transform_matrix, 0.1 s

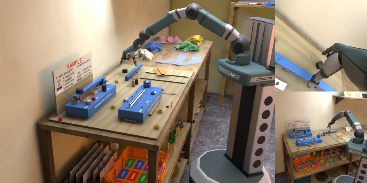R 607 -468 95, 0 0 -100, 75 -67 0, 70, tips 15 -12 123, 16 104 124, 6 43 74. Base. Camera 1187 1494 701, -29 -88 -37, -95 31 1
matrix: 0.665 0.747 -0.001 0.607 0.747 -0.665 0.000 -0.468 -0.001 0.000 -1.000 0.095; gripper: 0.070; thumb: 0.015 -0.012 0.123; index: 0.016 0.104 0.124; middle: 0.006 0.043 0.074
base: 0.000 0.000 0.000

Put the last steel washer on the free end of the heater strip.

matrix: 0.668 0.744 -0.002 0.612 0.744 -0.668 -0.002 -0.472 -0.003 0.000 -1.000 0.092; gripper: 0.059; thumb: 0.015 -0.003 0.124; index: 0.015 0.094 0.125
